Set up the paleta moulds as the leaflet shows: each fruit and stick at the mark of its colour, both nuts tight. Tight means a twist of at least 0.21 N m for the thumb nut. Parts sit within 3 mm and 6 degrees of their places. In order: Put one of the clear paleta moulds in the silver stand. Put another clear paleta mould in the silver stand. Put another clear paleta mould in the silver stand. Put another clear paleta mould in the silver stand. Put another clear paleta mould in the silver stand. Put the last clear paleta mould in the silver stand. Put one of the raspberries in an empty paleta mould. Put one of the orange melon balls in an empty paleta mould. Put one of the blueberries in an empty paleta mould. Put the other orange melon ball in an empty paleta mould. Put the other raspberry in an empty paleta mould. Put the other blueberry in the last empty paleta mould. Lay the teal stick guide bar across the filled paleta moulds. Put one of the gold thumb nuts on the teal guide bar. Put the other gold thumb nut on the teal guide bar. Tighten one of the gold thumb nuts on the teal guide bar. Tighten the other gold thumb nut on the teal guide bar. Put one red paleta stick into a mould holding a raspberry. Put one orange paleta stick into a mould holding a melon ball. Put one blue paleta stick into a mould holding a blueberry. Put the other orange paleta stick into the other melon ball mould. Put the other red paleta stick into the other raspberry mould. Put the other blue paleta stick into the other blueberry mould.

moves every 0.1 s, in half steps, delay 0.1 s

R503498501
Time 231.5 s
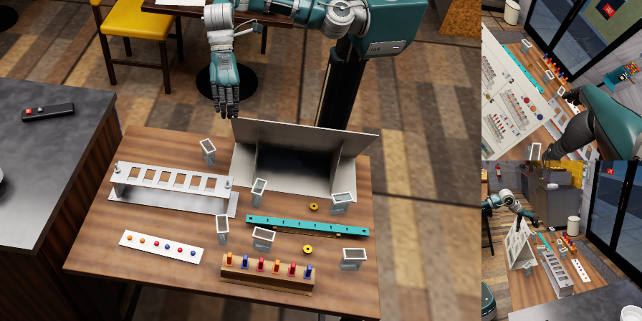C549 R497696487500600500519500402096t515488623i521606624m504606625r487607622l472604602e500670589

R503494501
R503484501e499486498
R503470501e499470498
R503454501e499458498
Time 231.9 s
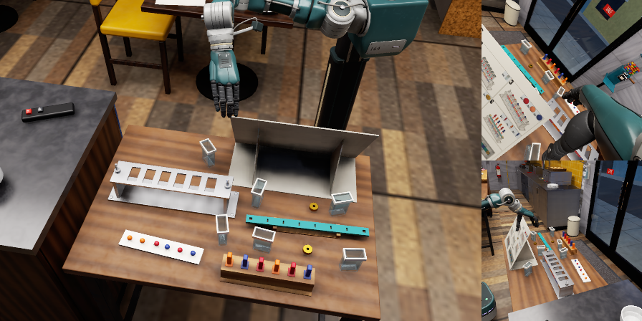C549 R497692487500600500519500402096t515488623i521606624m504606625r487607622l472604602e500667588

R503444501e499456496
R503442501e498452494
R503446501e499452496
R503450501e499452498
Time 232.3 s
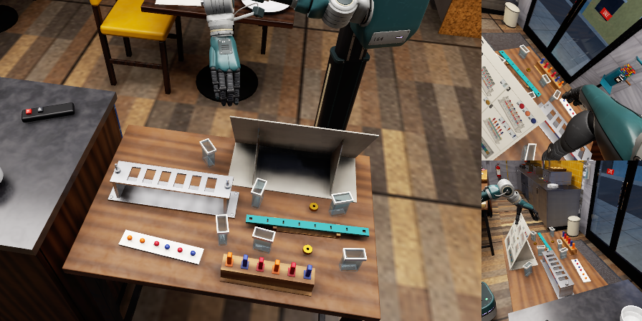C549 R497681487500600500519500402096t515488623i521606624m504606625r487607622l472604602e500657588

R503450501e499454498
R503450501e499452498
R503452501e499452498
R503452501e499452498
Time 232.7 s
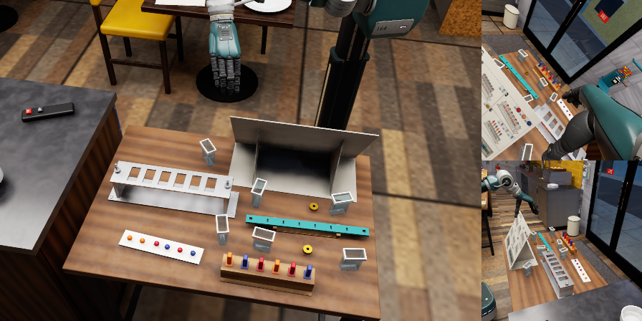C549 R497672487500600500519500402096t515488623i521606624m504606625r487607622l472604602e500650588

R503458501e500454500
R503468501e501460502
Re500476500
hold
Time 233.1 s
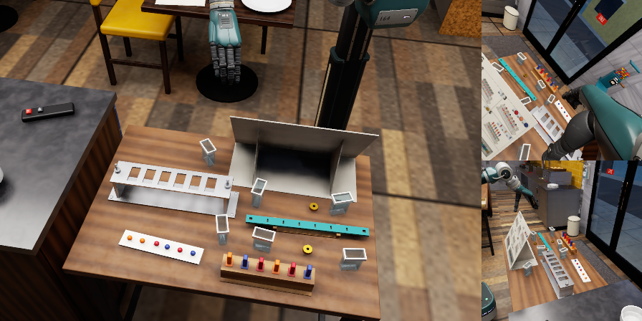C549 R497665487500600500519500402096t515488623i521606624m504606625r487607622l472604602e500640588

hold
hold
hold
hold
B501497500
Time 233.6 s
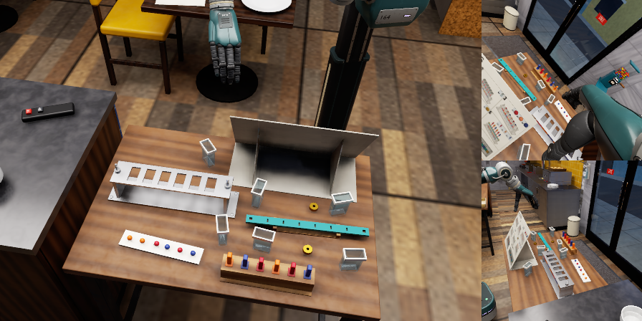C549 R497665487500600500519500402096t515488623i521606624m504606625r487607622l472604602e500639589

B502491500
B504483500
B506475500
B508468499
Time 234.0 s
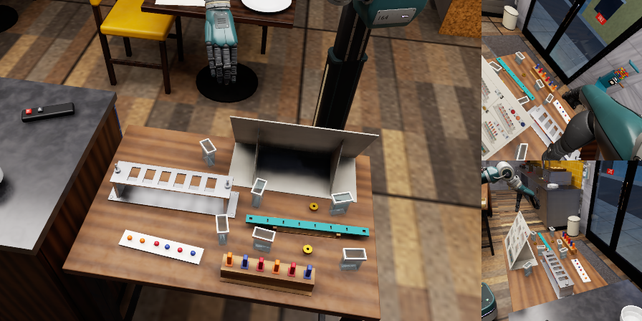C549 R493665485500600499519499402096t515488623i521606624m504606625r487607622l472604602e497639587

B509463499
B509459499
B510457500
B510455500
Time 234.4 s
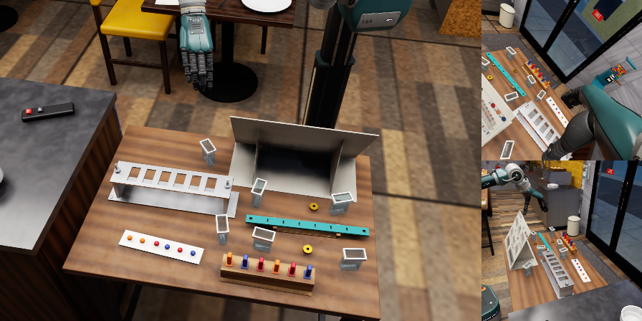C549 R476665478500600500519500402096t515488623i521606624m504606625r487607622l472604602e480639580

B511455500
B510456499
B510458499
B509462499
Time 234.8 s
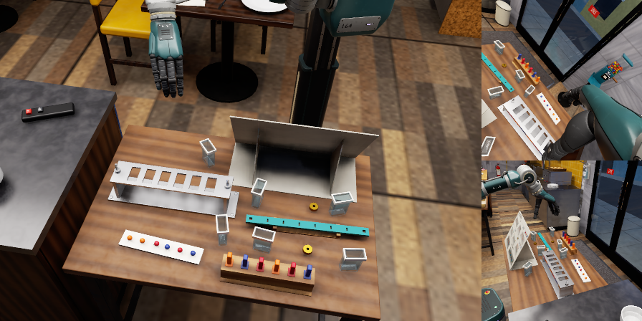C549 R460665471500600500518500402096t515488623i521606624m504606625r487607622l472604602e467639574

B508467500
B506473500
B505480500
B503487500
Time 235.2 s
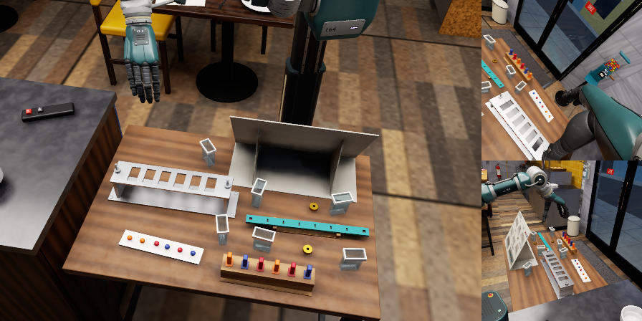C549 R448665466500600500518500402096t515488623i521606624m504606625r487607622l472604602e453639568

hold
hold
hold
hold
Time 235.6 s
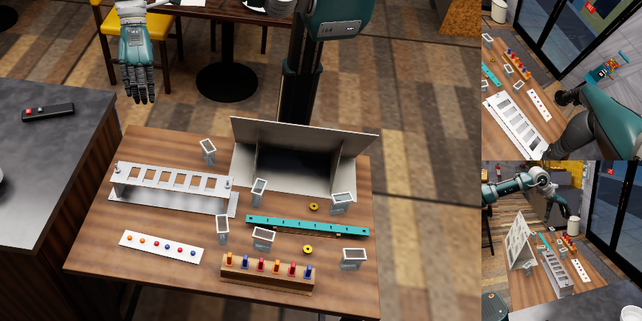C549 R447665466500600500518500402096t515488623i521606624m504606625r487607622l472604602e450639567

hold
hold
hold
hold
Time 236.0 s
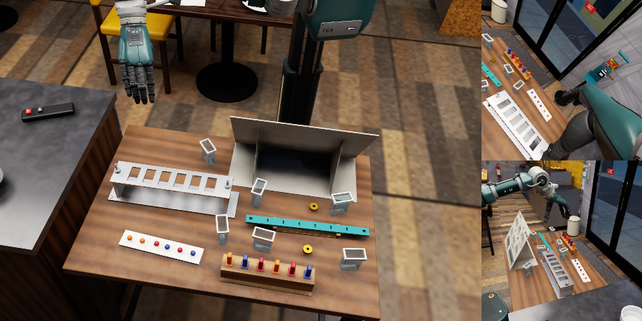C549 R446665465500600500518500402096t515488623i521606624m504606625r487607622l472604602e450639567

hold
Rm500499500
Ri498500500m500485500r500492501l500499501
Ri496500500m500453485r500462496l502480507
Ri495500500m501445465r502438471l505448498
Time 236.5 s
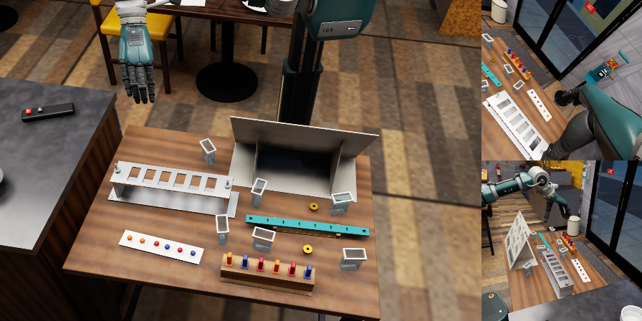C549 R446665465500600500518500402096t515488623i520606624m504596625r487601622l472603603e450639567

Rm502460454r502448450l507438471
Ri498500500m502484465r503475452l505460452
Rr501496474
Rl500501483
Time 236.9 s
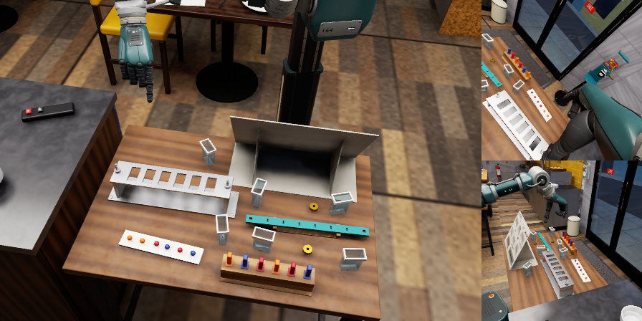C549 R446665465500600500518500402072t515488623i516605624m506544577r490540571l479537569e450639567

Rr500500498l501500498
R511506494500502500500t500505501i500495501r500500499l500501498
R523516481500504500500t500511501i500489501
R539536467500514500500t500512501i500488501
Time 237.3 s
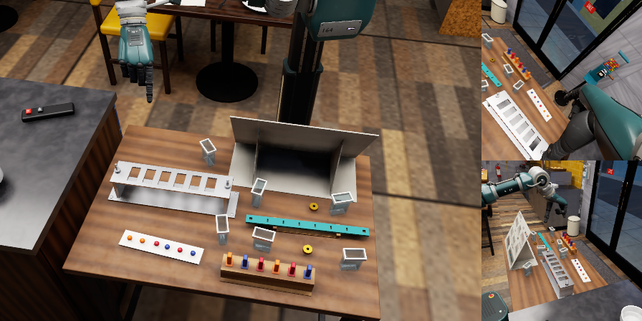C549 R447666465500600500518500402067t515491624i515602625m506544575r490540567l479539561e450639566

R552562454500528500500t500513500i500488500
R559582450501544502500t500512500i500494500
R562592448501558502500t500506500i500494500
R564594446501568502500t500503500
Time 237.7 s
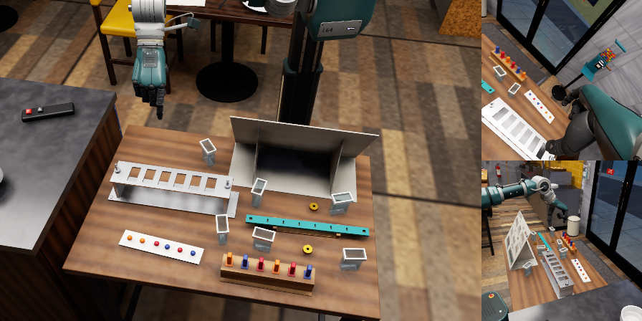C549 R457679455500600500495500400044t515507624i515588625m506544575r490540566l478539560e450638560

R567600443500574500500t500512500i500487500m500500498r500500498l501500499
R568604440500576500500t500501500i500498500m500499500r500500499l501500500
R568606440501578502500t500499500i499500500
R567606443499578504500t500496500i500504500m500500501r500500501
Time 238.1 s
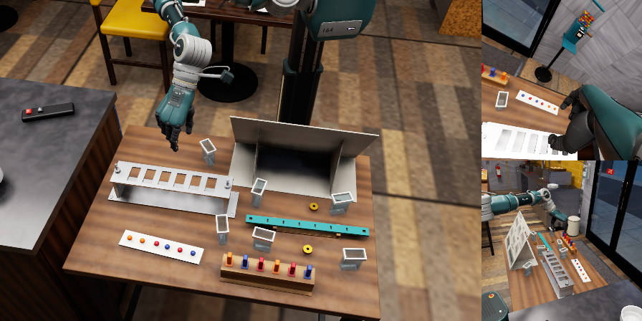C549 R468697445501600501452501412032t515514624i515580625m506544574r490540565l479539559e450646545

R567606443499580504500i500501500e557624361
R567606444501578502500e575612370
R565606445501576502500e592600376
R560604449501568504500
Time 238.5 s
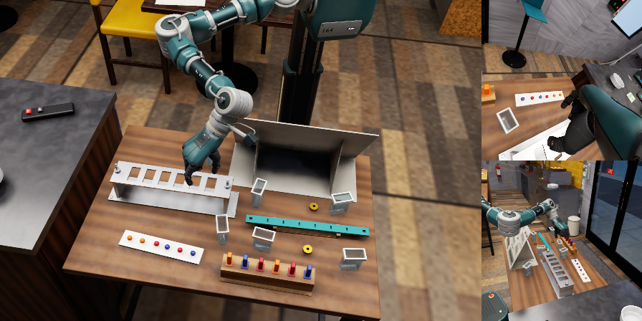C549 R481719433501600500413501450038t515510624i515583625m506544574r490540566l479539560e460670517

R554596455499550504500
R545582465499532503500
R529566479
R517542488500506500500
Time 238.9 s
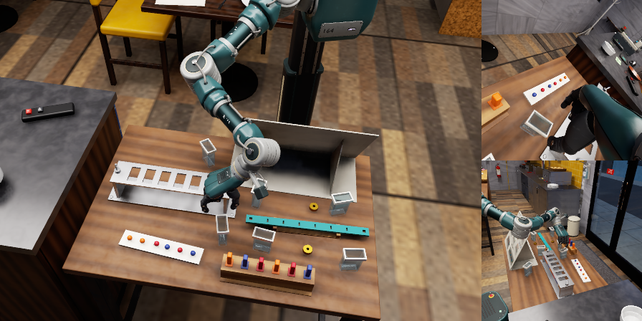C549 R493739423500600501401500485038t515510624i515583625m506544575r490540566l479539560e478686500

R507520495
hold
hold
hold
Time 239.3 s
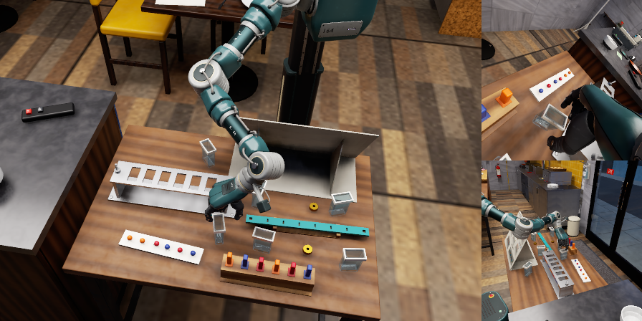C549 R494745421500600501401500488038t515510624i515583625m506544575r490540566l479539560e482689498

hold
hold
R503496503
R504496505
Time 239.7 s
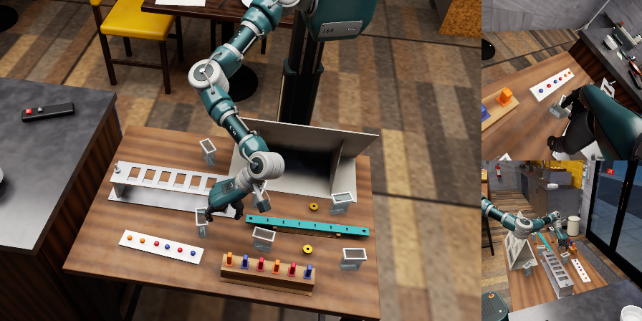C549 R494745421500600501401500488038t515510624i515583625m506544575r490540566l479539560e482689498

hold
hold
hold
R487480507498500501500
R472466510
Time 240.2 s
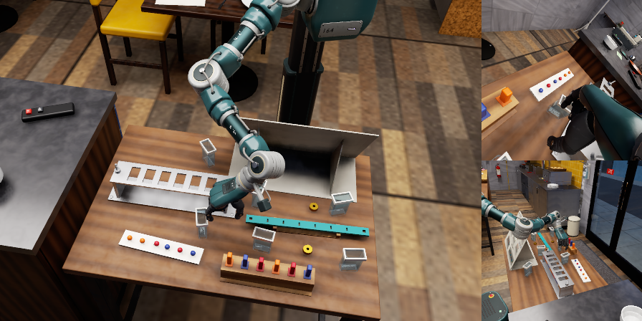C549 R495744421500600501401500488038t515510624i515583625m506544575r490540566l479539560e481688499

R443470520
R426490526497500499500
R434512523
R459526515
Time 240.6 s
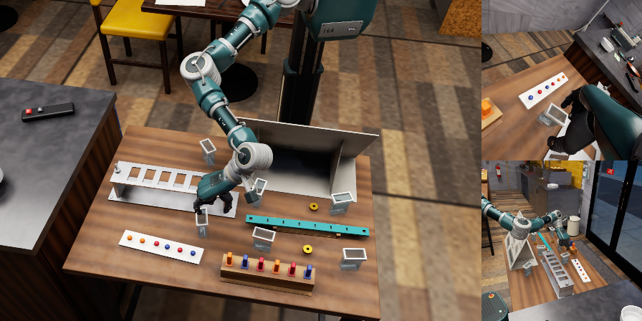C549 R482740425500600499401500488038t515510624i515583625m506544575r490540566l479539560e473685505

R486522507e494498506
R497508503
hold
hold
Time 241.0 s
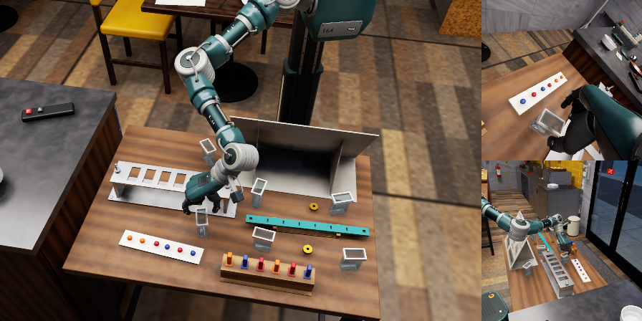C549 R479744426501600499401501488038t515510624i515583625m506544575r490540566l479539560e472685506

R501510502t500503500i500497500
R501524502t500505500i500495500
R503530501i500495500
R503526501t500504500i500495500
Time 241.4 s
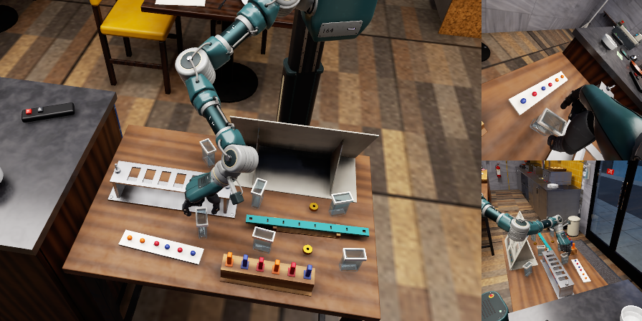C549 R479747425501600499401500488033t515513625i515580625m506544575r490540566l479539560e473686506

R501514504t500504500i500495500
R501504504i500495500
Rt500504500i500495500
Rt500504500i500495500
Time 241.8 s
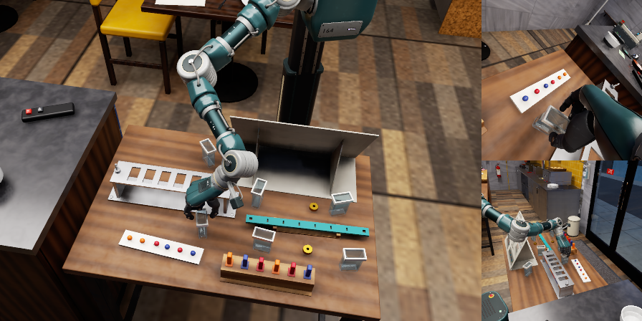C549 R479750426501600499401500488027t515517625i515574625m506544575r490540566l479539560e473687506

Rt500504500i500495500
Rt500505500i500495500
Rt500505500i500495500
R501494504t500505500i500498500
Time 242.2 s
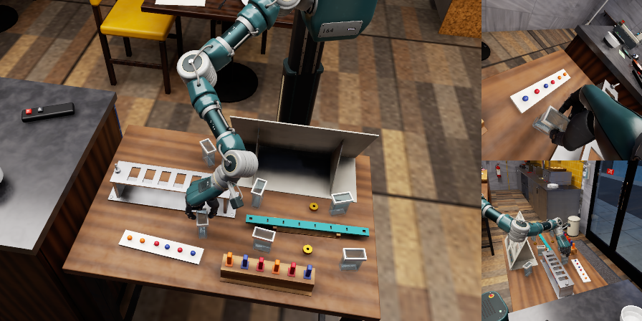C549 R479750425501600499401500488019t515522625i515569625m506544574r490540566l479539560e473687506

R501476504t500503499i500496499m500500499
R499454503500502500500t500507498i501491498m500500497r500500498l500500498
R490424508502504499500t501511497i502487496r500500497
R479406514506506498500i502489497m500500497r500500497l501500497
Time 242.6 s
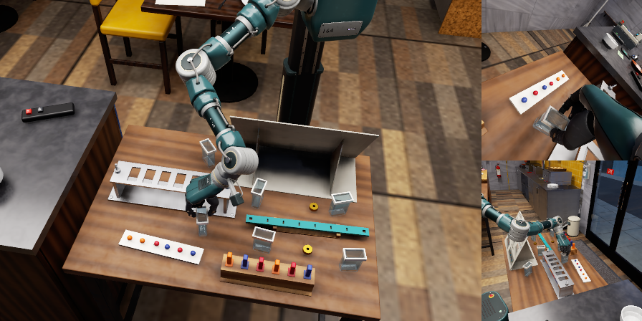C549 R478744426501600499401501489017t515523624i515567625m506544573r490540565l479540559e472684507

R456398526511510494500t501512497i501488497m500500497r500500497
R433408538514514493500i501489497m500500497r500500497l501500498
R410428551514514491500m500500497r500500497l500500498e461450533
R397450557514514491500e461454539
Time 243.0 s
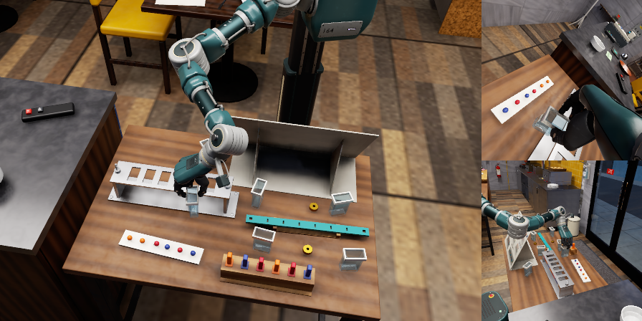C549 R470727430504600505400504495016t515524624i515567625m507544569r490540562l479540556e467678509

R390472562516514490500t501512498m500500497r500500497l500500498e465462544
R388488563516514490500
R387498563514512491500m500500497r500501498l500501498
R388502563512512492500
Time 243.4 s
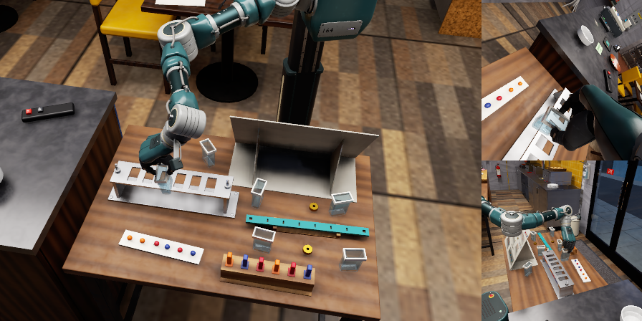C549 R445721444513598516401512507016t515524624i515567625m507544566r490540558l479540553e458668520

R399508561510510492500
R414512551507506495500m500501498r499501499l500501498
R437518539
R462520524500502500500
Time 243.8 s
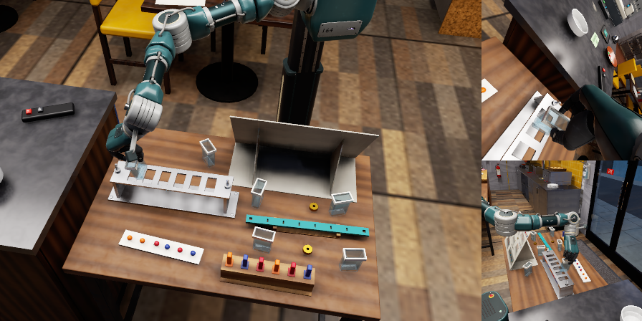C549 R427723454519596521402517513017t515524624i515567625m507544564r490541558l479541552e456665524

R484514514r500501499
hold
hold
hold
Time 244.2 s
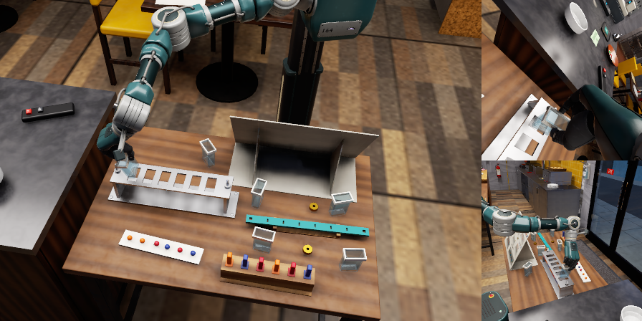C549 R422726457520596521402517514017t515524624i515567625m507545562r490542556l478541551e455665526

R501504504
R502510506500502500500
R502510506
R503506503499500504500
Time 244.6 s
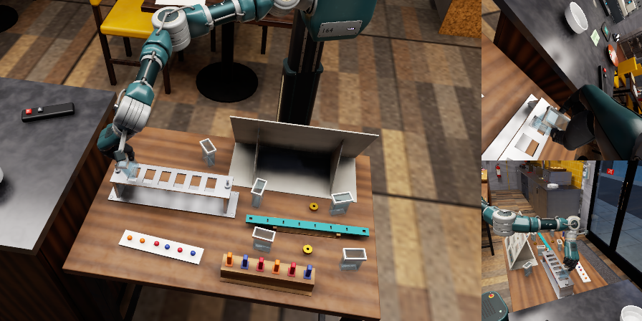C549 R422727457519596521402517514017t515524624i515567625m507545562r490542556l478541551e455665526

R513504502502500516500
R525506498503500527500
R524508496504500522500
R514510497500500513500
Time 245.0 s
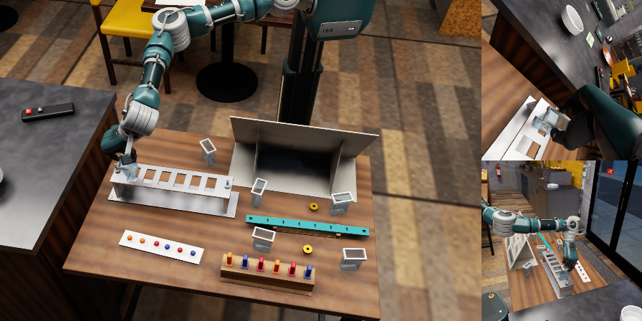C549 R424728456508597522401505515017t515524624i515566625m507545562r490542556l478541551e456667525

R505514507493500505500
R502514516486500503500
R504516522482500502500
R505518520480500503500
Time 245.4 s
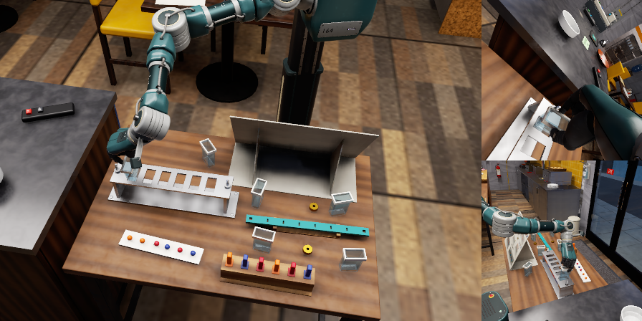C549 R425732457504599516401501515017t515524624i515566625m507545562r490542556l478541551e454664529

R506520517480500503500
R506524517482500502500
R505528515485500501500
R504534511492500501500
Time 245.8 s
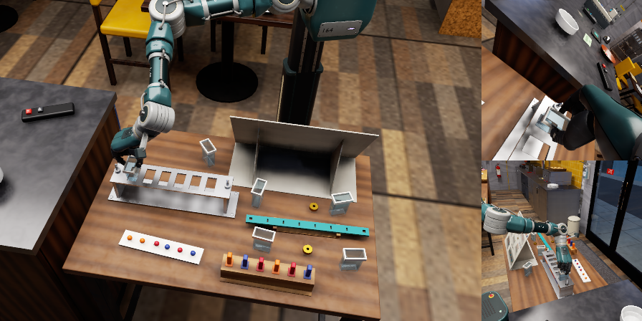C549 R426737460502600503401501514017t515524624i515566625m507545562r490542556l478541551e451659534

R502538506496500499500
R501542502
R501526502
R503510503
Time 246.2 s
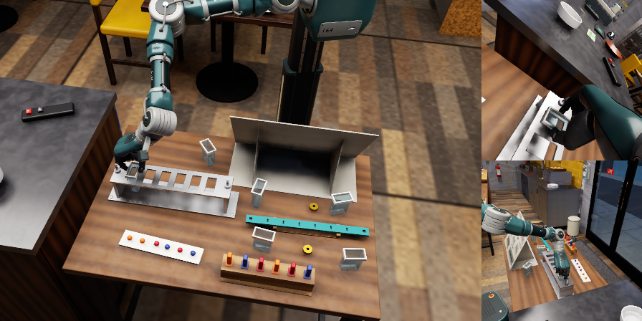C549 R425745460502600500401502514017t515524624i515567625m507545562r490542556l478541551e452661533

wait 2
Rt501509498i501492498r500501500
R503498501t500503500i500497500
R505498502t500499500i500501500r500499500
R507494502t500499500i500501500r500499500
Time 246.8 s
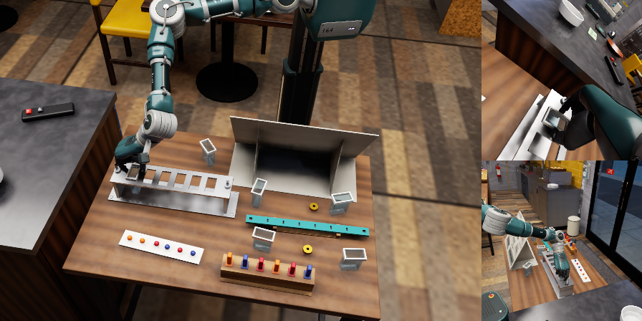C549 R426745460502600500401502514018t515523625i515567625m507545562r490543556l478541551e452661534

R511476500t500498500i500502500
R518456496t500497500
R543450485t500494500i500505500m500500502r500500501l500499501
R572456475t500492500i500510500m500499506r500498503l501497503
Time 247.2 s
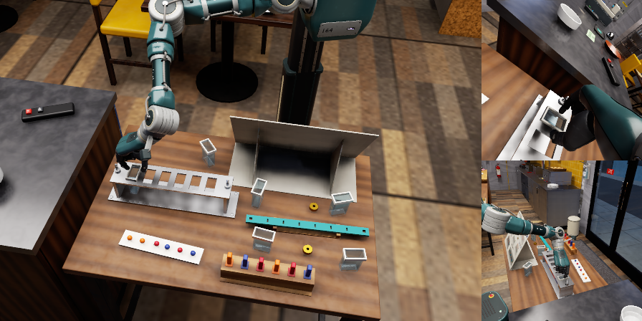C549 R428740460502600500401502514022t515520625i515570625m507545563r490542556l478541551e452660534

R601470462m500498507r500499506l500498505
R619480454m500499507
R631488450i500502500m500500506r500500503l500500502e529556443
R633492449r500500502l500501503e538558434
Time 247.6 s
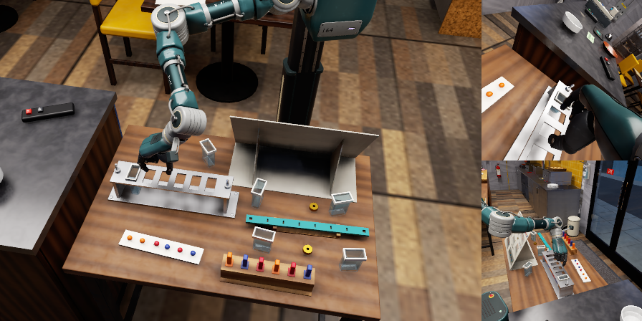C549 R449734452502600500401502514033t515513625i515579625m507543571r490540562l478539556e454665529

R633496449r500500502e548558426
R633500451r500500502e558558422
R633502451r500500502l501500501
R633504451r500500502
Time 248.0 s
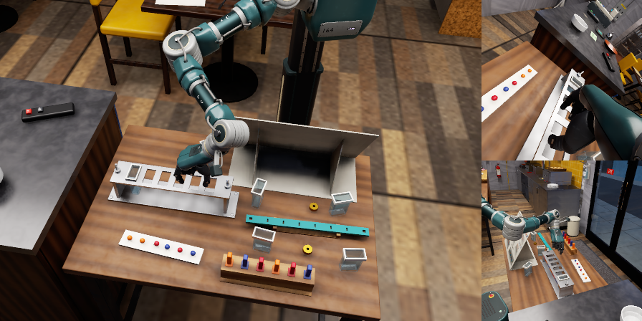C549 R479733440502600500401502514034t515513625i515580625m507543574r490540565l478540558e467680511

R633506449500494500500l501500501e577536424
R631506452500486500500l500499501e576516427
R631504452498464501500e567506438
R631506452498440501500e559504452
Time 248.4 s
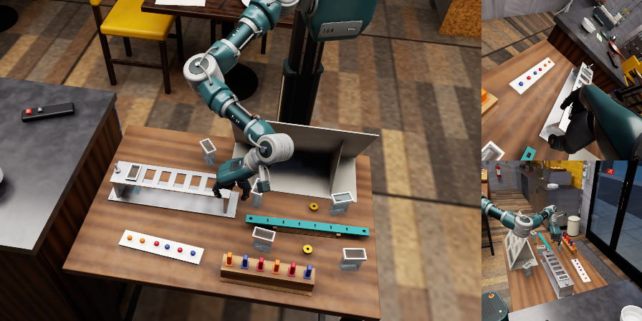C549 R506735429502600501400502503034t515513625i515580625m507543574r490540566l479539560e482685496

R631506452498422501500e551506463
R631506452498412501500e544500468
R631508452498408501500e541496471
R631510452497408499500
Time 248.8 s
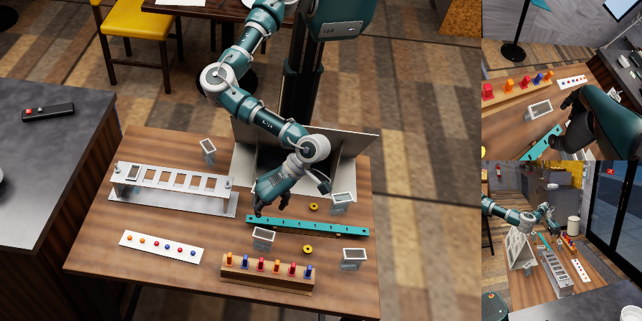C549 R533736419500600501415501447034t515513625i515580625m507543574r490540566l478539560e492685489

R631510452497408499500
R631512452497406499500
R631512450497408499500
R627514451497412499500e555496474
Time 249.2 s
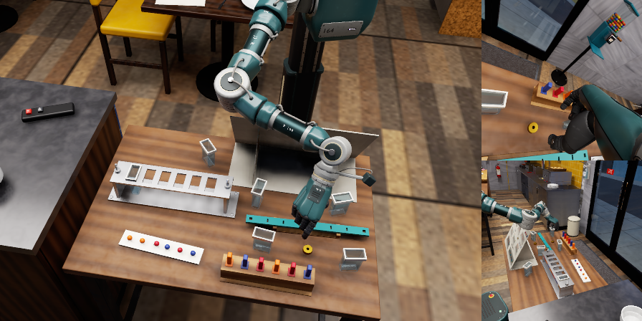C549 R559739409500600500464500407034t515513625i515580625m507544574r490540566l478539560e502685484

R618516456499432498500e565496475
R605516461497452497500e572500477
R581520471497474497500
R553518481
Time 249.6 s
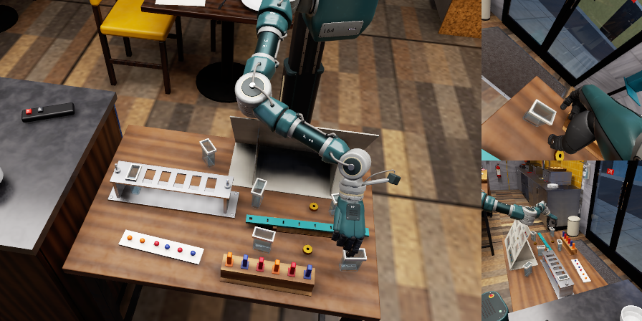C549 R581742400500600500500500400034t515513625i515580625m507544574r490540566l478539560e516685479

R525512491
hold
R499500503500500500500
hold
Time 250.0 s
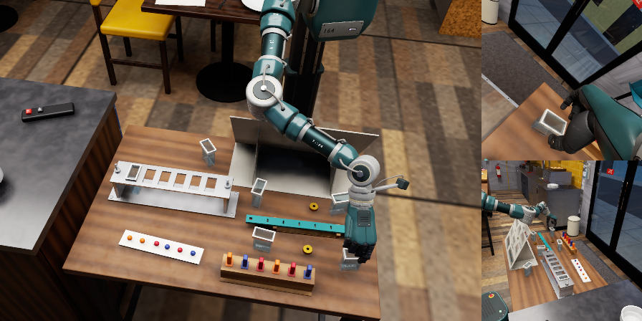C549 R584744399501600499501499400034t515513625i515580625m507544574r490540566l478539560e520685479

R501500502
hold
R503500501t500503500i500497500
R501510502t500505500i500495500
